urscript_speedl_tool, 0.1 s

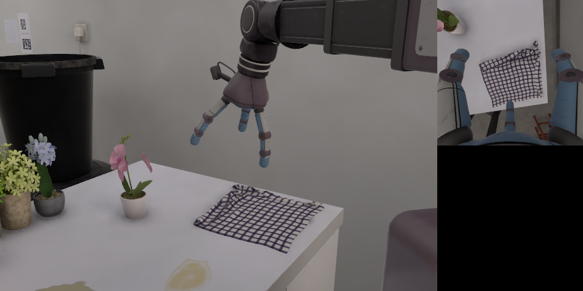R 31 237 847, -21 96 21, 95 15 29, 142, tips 0 -82 147, 71 41 146, -71 41 146. Camera 1367, 0 28 96, 100 0 0

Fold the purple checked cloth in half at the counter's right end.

speedl(in_tool([-0.020, -0.028, 0.011, -0.09, -0.17, 0.64]), a=5)
rq_move(25)
set_thumb([0.000, 0.050, 0.000])
set_index([-0.040, -0.030, 0.000])
set_middle([0.050, -0.030, 0.000])
